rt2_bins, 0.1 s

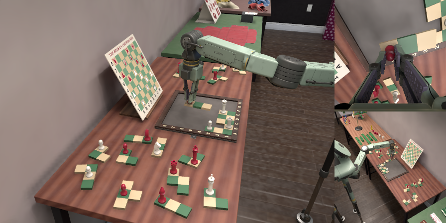R 830 108 136, 0 -1 -100, -91 41 0, 15. Base. Camera 682 1183 731, 19 -83 -53, -97 -23 1

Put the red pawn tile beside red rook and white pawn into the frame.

0 131 138 116 128 128 135 255 128 128 128
